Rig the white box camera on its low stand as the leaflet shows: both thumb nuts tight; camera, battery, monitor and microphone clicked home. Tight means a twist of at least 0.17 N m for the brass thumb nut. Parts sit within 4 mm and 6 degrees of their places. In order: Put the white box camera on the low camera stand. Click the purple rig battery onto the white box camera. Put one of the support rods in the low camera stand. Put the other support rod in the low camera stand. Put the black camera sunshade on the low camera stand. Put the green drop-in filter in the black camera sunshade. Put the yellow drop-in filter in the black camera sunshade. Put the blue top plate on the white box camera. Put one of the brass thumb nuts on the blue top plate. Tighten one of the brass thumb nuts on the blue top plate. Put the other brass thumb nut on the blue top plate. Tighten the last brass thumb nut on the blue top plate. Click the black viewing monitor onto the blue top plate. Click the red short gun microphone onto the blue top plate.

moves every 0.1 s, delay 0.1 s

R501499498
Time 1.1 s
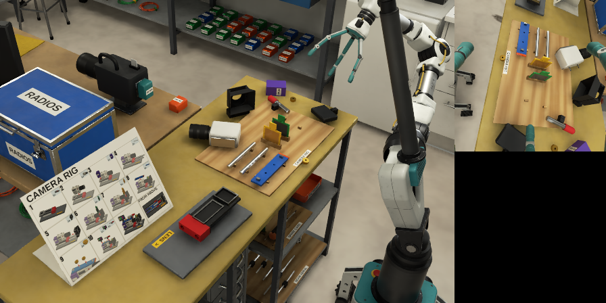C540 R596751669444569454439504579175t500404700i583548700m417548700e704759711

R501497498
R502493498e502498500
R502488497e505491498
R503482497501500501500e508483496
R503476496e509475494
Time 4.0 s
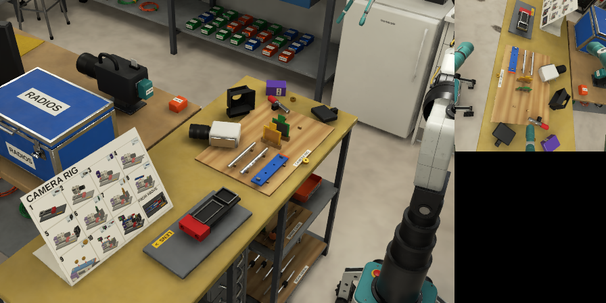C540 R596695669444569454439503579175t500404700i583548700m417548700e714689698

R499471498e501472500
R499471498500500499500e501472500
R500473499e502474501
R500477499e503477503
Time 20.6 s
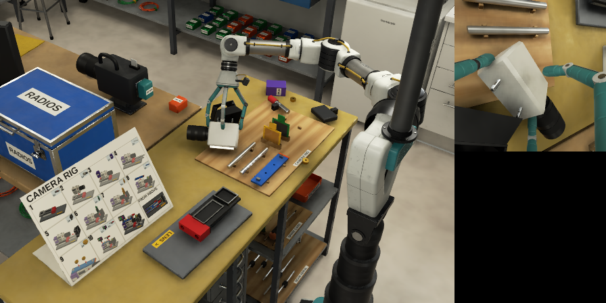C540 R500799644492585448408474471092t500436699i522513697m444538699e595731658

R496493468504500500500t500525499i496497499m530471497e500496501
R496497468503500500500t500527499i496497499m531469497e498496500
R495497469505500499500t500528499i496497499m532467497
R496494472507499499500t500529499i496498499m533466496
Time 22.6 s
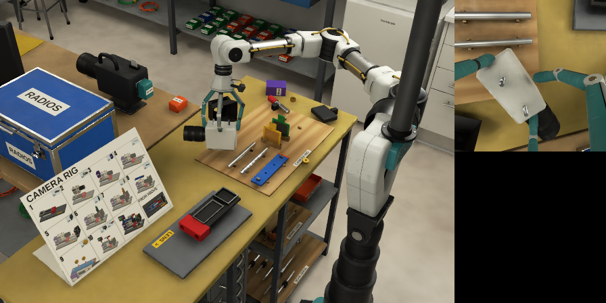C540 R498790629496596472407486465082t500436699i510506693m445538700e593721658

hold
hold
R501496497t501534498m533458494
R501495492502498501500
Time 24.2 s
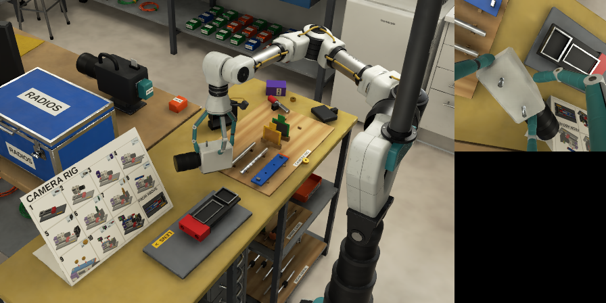C540 R497778582501599484441487420083t500436699i510506693m443537700e573712644

R498478431506477503500e463484463
R498484430505477503500t501534498m532457494e463487460
R499492431505478502500e464492458
R499503435504479502500e466497458
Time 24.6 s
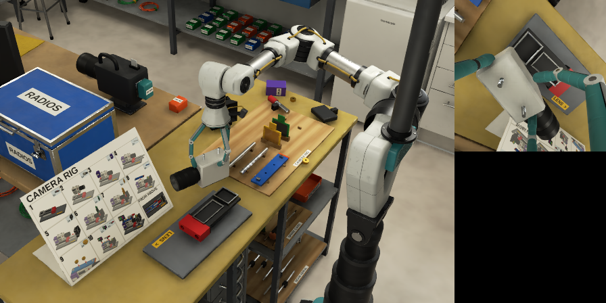C540 R496774561503599490463491407083t500436699i510506693m443537700e560708632

R499511441504481502500
R499517453503485502500
R500518466502490502500
R501516480
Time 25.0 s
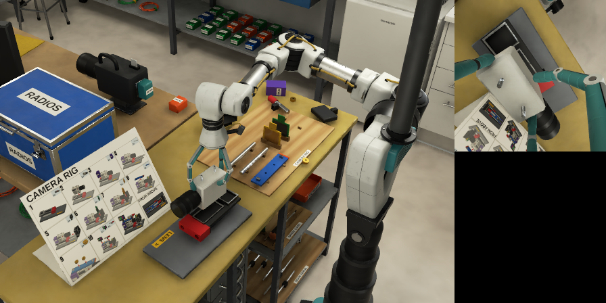C540 R496779545504600494480495402083t500436699i510506693m443537700e552709620

R501511490
R501505496
hold
hold
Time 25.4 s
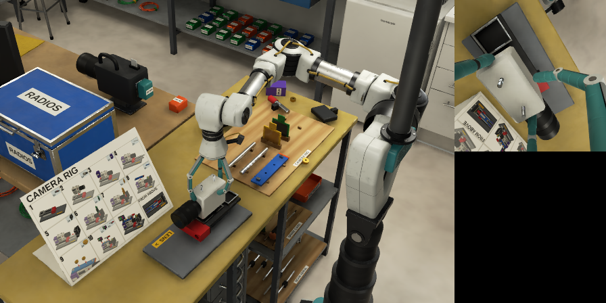C540 R496783543504600494482495402083t500436699i510506693m443537700e551711619

hold
hold
R501497500500499502500
R501498501
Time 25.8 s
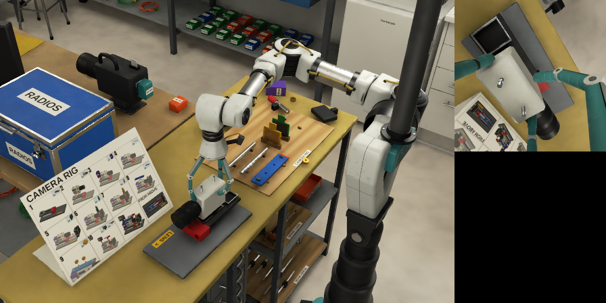C540 R496783543504600494482495402083t500436699i510506693m443537700e551712619

R501500501500498501500
R501501501
R500502500500499501500
R500502499
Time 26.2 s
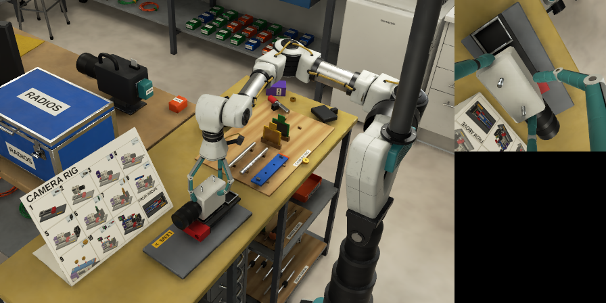C540 R496784543504600494484495401083t500436699i510506693m443537700e551712619

R500501499t501534498m531457494
R501500499
R501501499
R501503499
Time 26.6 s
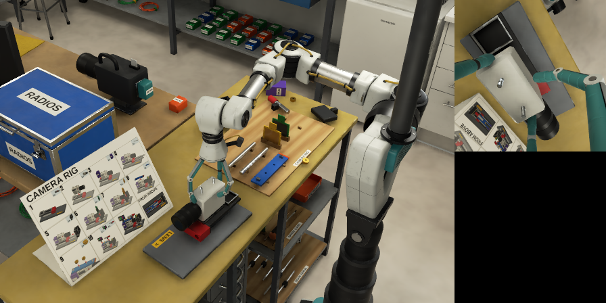C540 R496786543504600494484495401083t500436699i510506693m443537700e551713619

R501506499t501535498
R501509499
R500510499
R500514499t501534498
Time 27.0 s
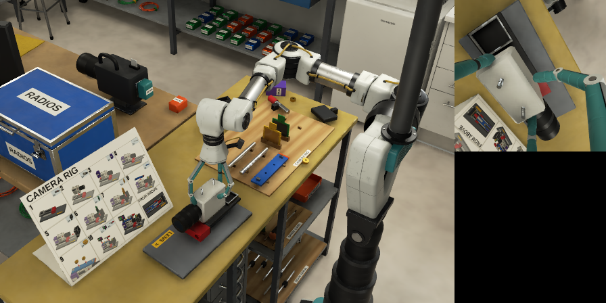C540 R496788543503600494484495401083t500436699i510506693m443537699e551714620

R500517500
R500519500m544470495
R499519500
hold
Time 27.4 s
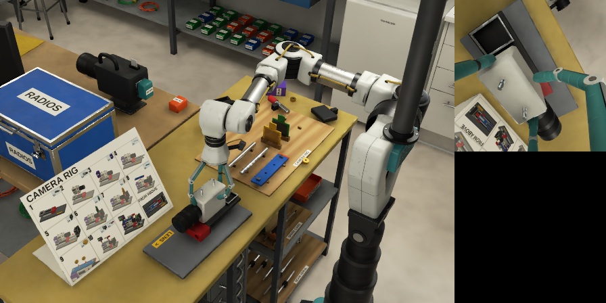C540 R496789544500600495483495402081t500439698i510506693m446541699e551715620

hold
hold
R501515496499497496500
hold
hold
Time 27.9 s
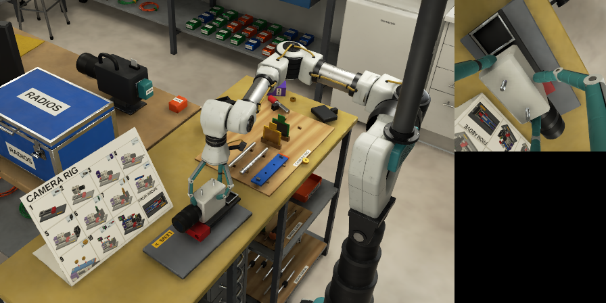C540 R495789544498600494481494402080t500439698i510506693m448543698e551715620

R502513495
R502510495
R502505495
R502500495
R502495495
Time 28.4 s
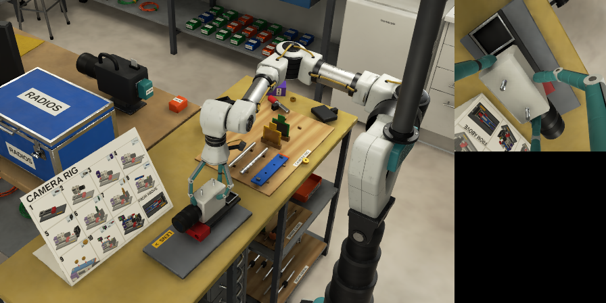C540 R495789544500600494481494402080t500439698i510506693m448543698e551715620

R502491495e499493499
R502489495
R502487495
hold
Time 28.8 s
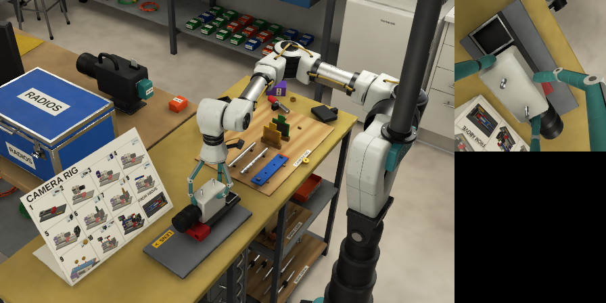C540 R495788544503600493482494402081t500438699i510506693m448542699e551714620

hold
hold
hold
R501494498
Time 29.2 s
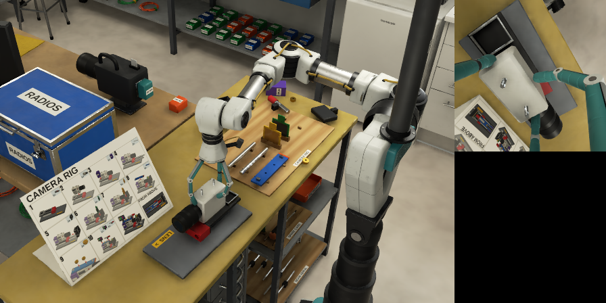C540 R495787544504600493482494402081t500438699i510506693m447541700e551714620

R501500499500499500500t500524499m531476498
Rt500508500m510491501
R501500499t500499500m499500500
R500500498501499501500t500498500i501501500
Rt500498500i502501500m499500500
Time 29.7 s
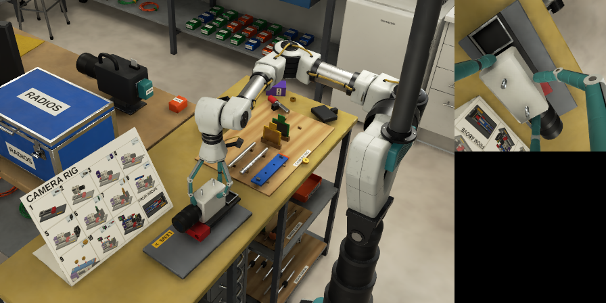C540 R496788544504600492482493402084t500437699i510506693m445543699e551714621

Rt500498500i503502500m499500500
R500500499t500495500i508505502m495500500
Rt500489500i521512504m488500500
Rt500486500i531517505m481502500
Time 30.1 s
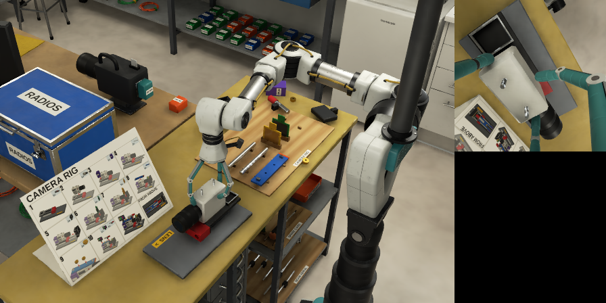C540 R495788544503600493483494402094t500432699i517510695m441543700e551714620

Rt500489500i532518503m485502500
Rt500496500i526515501m494500500
Rt500501500i520512500m500498500
Rt500503500i512507500m503497500
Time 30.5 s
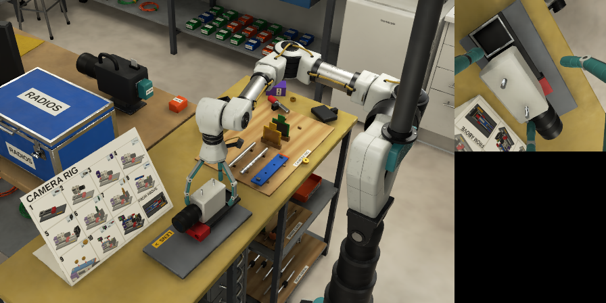C540 R495788544503600493483494402142t500419699i556532699m425545700e551714620

R500496498t500504500m503497500
R500492498t500504500m503498500
R500484499m503498500
R500477499m504498500
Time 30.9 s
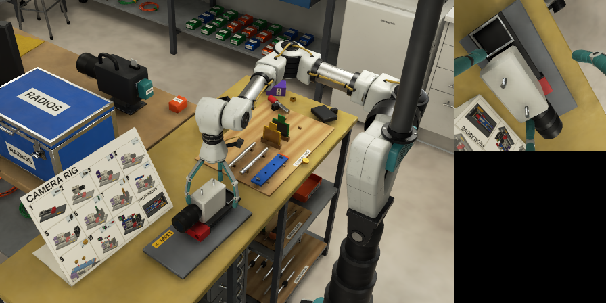C540 R495787544503600493483494402142t500424699i564537699m429541700e551714620

R500471500m504498500
R501467501500501500500t500501500m501499500
R503470507500503502500i499500500
R507475516501506503500t500507501i492496501m507496501
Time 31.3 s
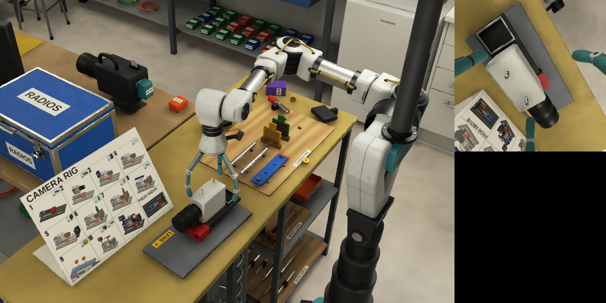C540 R495778545503600493482493402139t500425699i564537699m432539700e552709621

R512485531501511507500t500502500i499499500m502499500e526489533
R518494544501516510500t500501500i500499500m503498500e538492546
R523503555500520513500t500502500i498499500m502499500
R526507561500522514500t500509501i489494501m510495501
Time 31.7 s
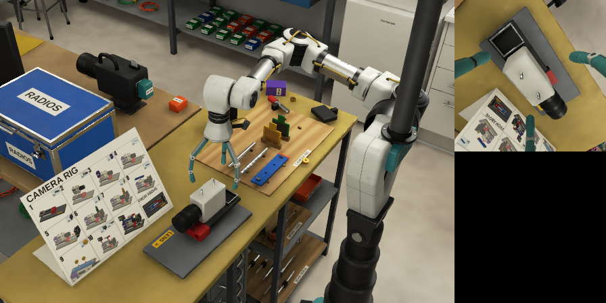C540 R498774555494600494471493405131t500429700i561535700m436537700e562706633

R527510564500523514500t500501500i499500500m502499500
R527511565500524514500t500504500i495497500m505497500
R526510565500525513500t500498499i504502499m499500499
R526509565500525512500t500501499i501500499
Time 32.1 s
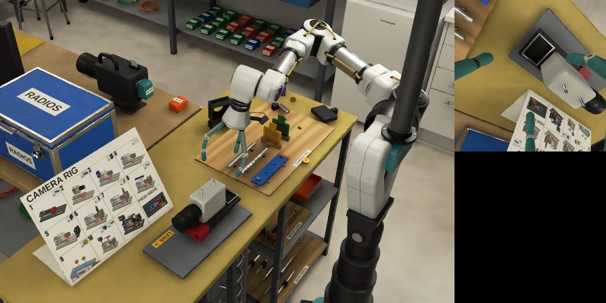C540 R505777576477597497450486415117t500435700i555532700m443533700e582710651

R526509566500526511500m500500499e569513536
R526508566500526510500t500503500i498499500m502499500
R526507567500527509500t500505500i495497500m504498500
R525506566499526507500t500510501i488493501m511494501
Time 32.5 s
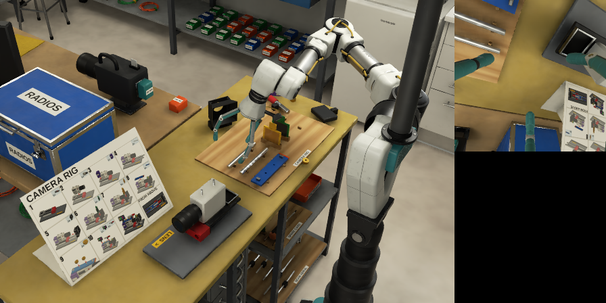C540 R512779598466594505430478432117t500436699i556532699m443533700e603714661

R524506567498526505500t500502500i498499500m501500500
R524506567497526504500t500499500i501501500m500500499
R524506567497526504500t500498500e559510508
R524506567497526504500t500502500i499500500m502498500
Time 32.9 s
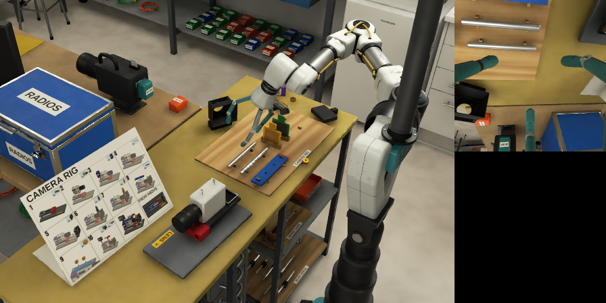C540 R519782620463592512415472455107t500440699i551530700m447531699e622719666

R524506568496526504500t500504500i495497500m504497501
R524507569496527504500t500510499i487492499m512493500
R524506569496527504500t500502500i498499500m503499500
R524505569496526505500t500509500i492495500m510494499
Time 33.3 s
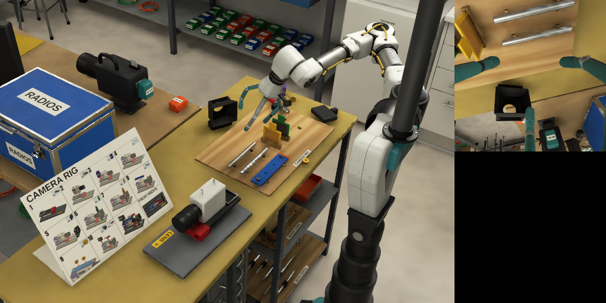C540 R527784642463591518408466482089t500447699i542524699m456525699e638722666

R524505568496526505500t500498500i504503500m497502500
R525506568496525506500t500499500i502501500m498501500e541502494
R524505568496525506500
R524505568496525506500t500501500i499499500m501500500
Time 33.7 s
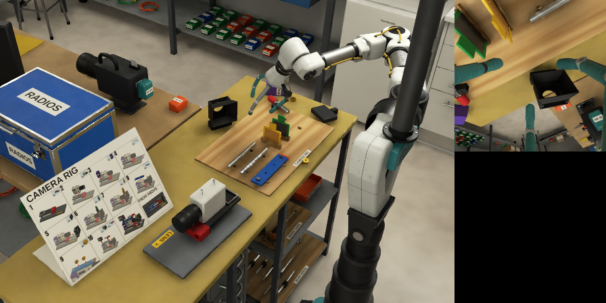C540 R534786664464590524408461510092t500447699i545526699m455526699e651723665

R524505568495525507500t500506500i493496500m507496500
R524505568494524507500t500502500i498499500m502499500
R524506569492523507500t500505500i494497500m506497500
R524507569489522507500t500502500i500500501m501500500
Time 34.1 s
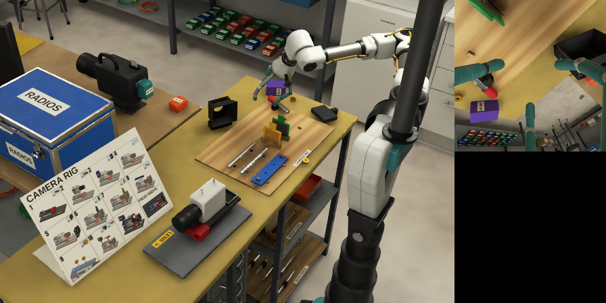C540 R541788686465589528417456536083t500451699i541524699m459524699e659724663

R524510569487521508500t500505500i495497500m506497500
R524514568486520508500t500501500i500500499m500499500e509500497
R524517567485519508500i501500499m499500500e502501499
R523519566484519509500t500500501i502501500m498501500e495499502
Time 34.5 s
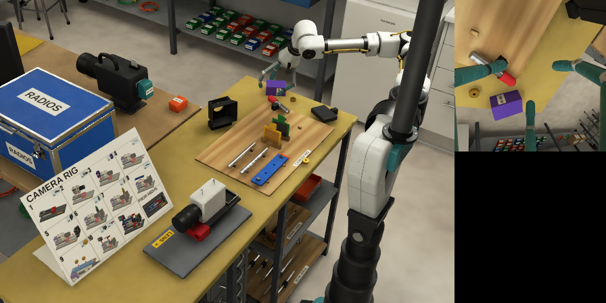C540 R548792708463590523432457559076t500455699i538522699m462522699e662725662

R523522565482518509500t500501500e488503503
R523523565482517509500t500501500e479505506
R522522562482516509500
R520520556484514508500
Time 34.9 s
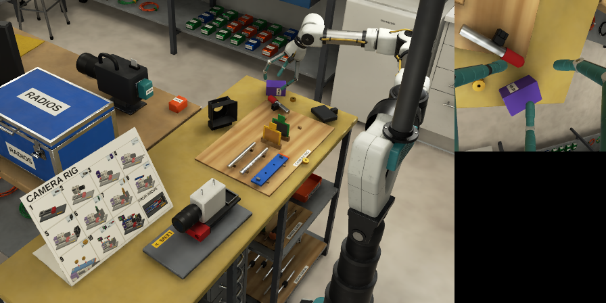C540 R555799728459590512448466579077t500455699i539523699m461522699e657726663

R516515544487511506500
R512510531491508504500
R507505517495505502500
hold
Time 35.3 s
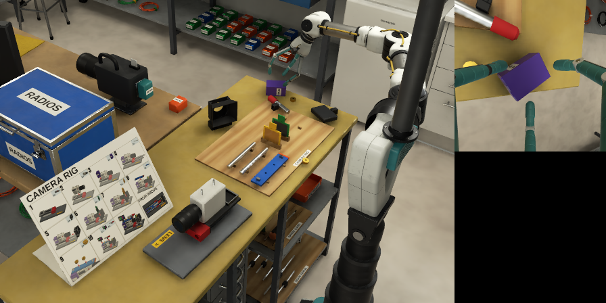C540 R560805742454588504460475588077t500455699i539523699m461522699e648728665

hold
hold
R501498498500500500500
hold
hold
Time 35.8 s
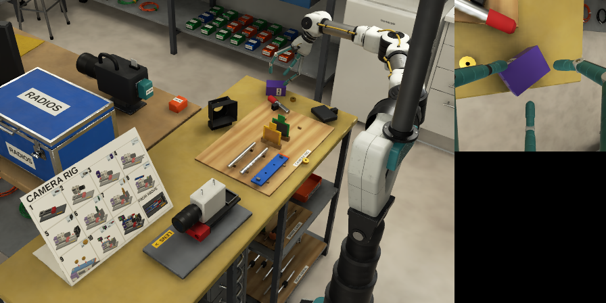C540 R560805744453588503462476589077t500455699i539523699m461522699e647728665

R500502497
R499507497
R499514496
R498519496
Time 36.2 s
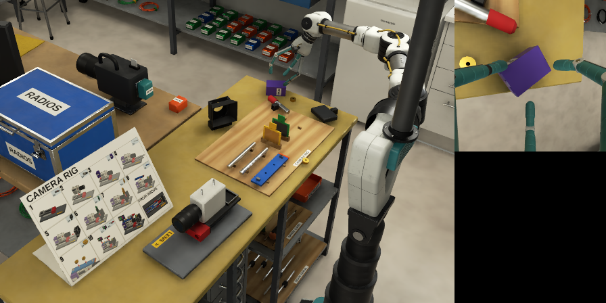C540 R560806744453588503461476589077t500455699i539523699m461522699e647729665

R497522496500501500500
R496521497
R497517497
R497512497500500500500
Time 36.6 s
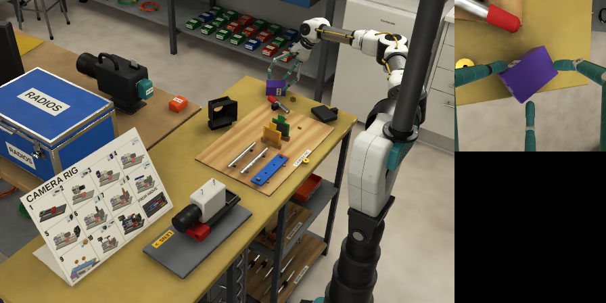C540 R559814743453588503462476589077t500455699i539523699m461522699e645731665

hold
hold
hold
Rt500503500i498499500m502499500
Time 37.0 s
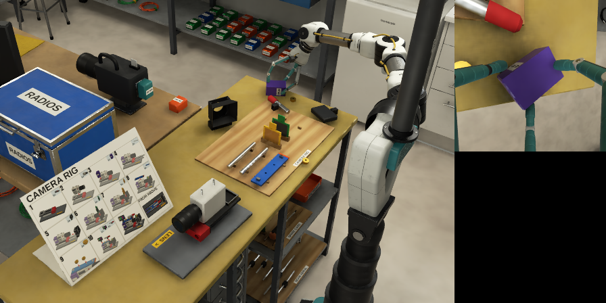C540 R558816743453588503462477589077t500455699i539523699m461522699e644732665

R501498498t500508500i493496500m507496500
Rt500512500i490494500m510494500
Rt500512500i490494500m510494500
Rt500499500i490494500m499500500
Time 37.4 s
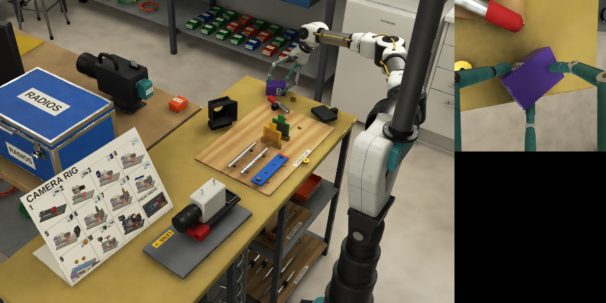C540 R558816743453588503462477589061t500464700i531518700m467520700e644732665

Ri490494500
Ri489494499
Ri488494500
Ri488493499
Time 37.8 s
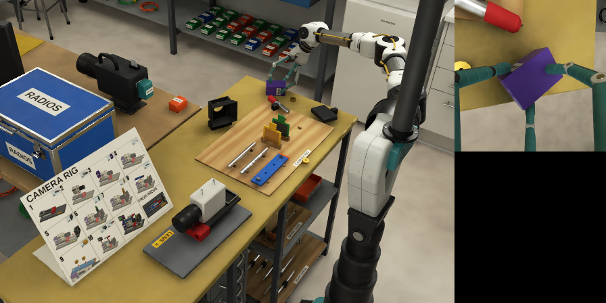C540 R558815743453588503462476589061t500461700i527515701m465520700e644732665

R502501498i487493499
Ri485492498
Ri485492498
Rt500502499i493496497m503499499
Rt500507499i488493496m508495499
